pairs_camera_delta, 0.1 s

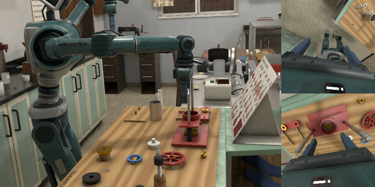R 176 14 1338, 6 96 27, -25 27 -93, 78. L -147 -342 1794, 6 96 27, 13 26 -96, 110. Base. Camera 1442, -6 -96 -27

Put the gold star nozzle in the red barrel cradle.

R: position x=-44 y=+1 z=+7 rotation rx=+0.5 ry=+3.7 rz=+1.1 | L: position x=+0 y=+0 z=+0
